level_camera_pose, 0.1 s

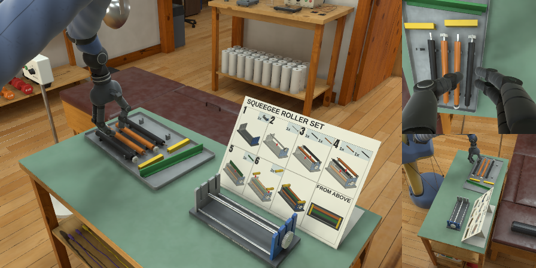R -314 624 1106, 9 99 6, -72 11 -69, 24, tips 0 -24 176, 15 22 178, -15 23 178. Base. Camera 1548, -1 51 86, 100 1 0
R422656527509599506428511431024t500500500i500500500m500500500 B500500500

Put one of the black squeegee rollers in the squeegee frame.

R416660532508599507428511431024
